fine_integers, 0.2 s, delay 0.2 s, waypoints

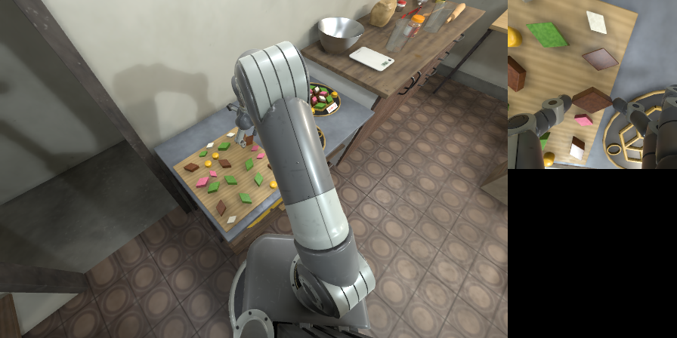R 619 226 83, 2 -2 -100, 84 -54 3, 63, tips 0 -44 176, 30 113 167, 0 42 178, -30 115 165. Camera 9 162 784, 53 4 -84, 7 -100 0
61950,22592,8283,27314,15002,219,6268,0,-4403,17569,3034,11292,16672,0,4195,17816,-3034,11483,16492

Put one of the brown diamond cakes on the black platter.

63710,11685,10283,26121,17055,168,4827,0,-4112,17518,3034,11895,16120,0,3846,17810,-3034,11309,16626
